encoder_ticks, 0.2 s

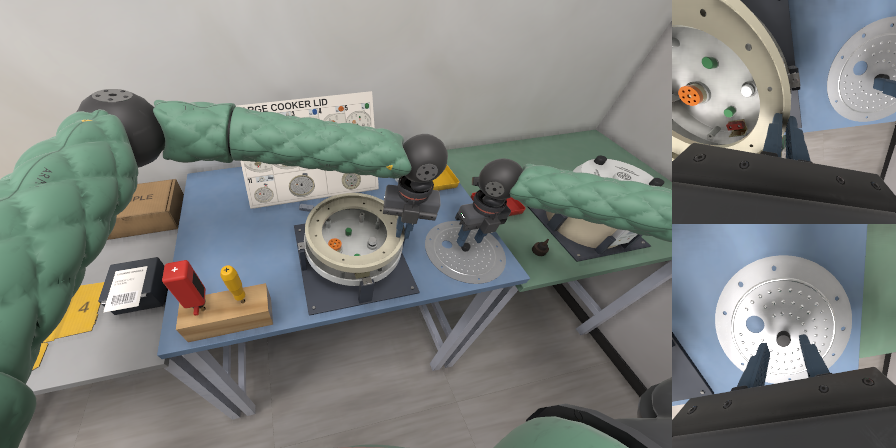R joints 45 76 -65 119 71 -78 40, 592 -460 47, 0 0 -100, 5 -100 0, 42. L joints 86 4 -100 102 -97 82 -100, 576 -254 137, 0 2 -100, -34 -94 -1, 7. Torso joints 781. Base. Head -10 48. Camera 141 -21 688, 66 -11 -74, -17 -99 0
2563,2908,1304,3398,2856,1159,2501,42,3023,2091,912,3211,948,2977,906,7,781,0,0,2048,1938,2590

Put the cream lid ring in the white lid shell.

2563,2908,1304,3398,2856,1159,2501,42,3024,2090,911,3211,947,2979,907,0,781,0,0,2048,1937,2589
